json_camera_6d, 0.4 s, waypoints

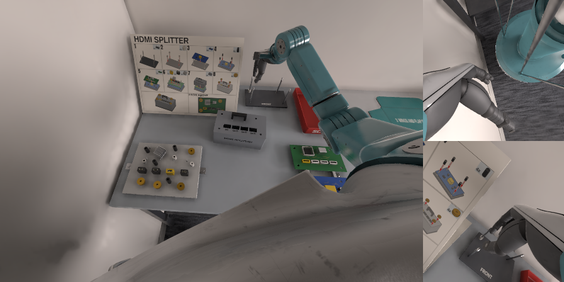R 180 -263 694, -14 53 84, -2 -85 53, 12, tips 15 28 124, 15 66 125, 7 44 74. L -203 651 574, 31 92 25, 28 16 -95, 96, tips 15 12 123, 21 -106 124, 4 -106 125. Base. Head -26 57. Camera 1430, 0 -54 -84
{"right": {"position": [0.180, -0.263, 0.694], "rotation": [-0.990, -0.055, -0.127, -0.021, -0.847, 0.532], "gripper": 0.012, "thumb": [0.015, 0.028, 0.124], "index": [0.015, 0.066, 0.125], "middle": [0.007, 0.044, 0.074]}, "left": {"position": [-0.203, 0.651, 0.574], "rotation": [0.910, -0.361, 0.205, 0.277, 0.161, -0.947], "gripper": 0.096, "thumb": [0.015, 0.012, 0.123], "index": [0.021, -0.106, 0.124], "middle": [0.004, -0.106, 0.125]}, "base": [0.000, 0.000, 0.000], "head": [-0.445, 1.001]}

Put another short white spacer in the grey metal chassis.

{"right": {"position": [0.107, -0.152, 0.615], "rotation": [-0.990, -0.056, -0.129, -0.022, -0.843, 0.538], "gripper": 0.011, "thumb": [0.015, 0.028, 0.124], "index": [0.015, 0.066, 0.125], "middle": [0.007, 0.044, 0.074]}, "left": {"position": [-0.204, 0.651, 0.574], "rotation": [0.910, -0.361, 0.205, 0.277, 0.161, -0.947], "gripper": 0.096, "thumb": [0.015, 0.012, 0.123], "index": [0.021, -0.106, 0.124], "middle": [0.004, -0.106, 0.125]}, "base": [0.000, 0.000, 0.000], "head": [-0.443, 1.001]}
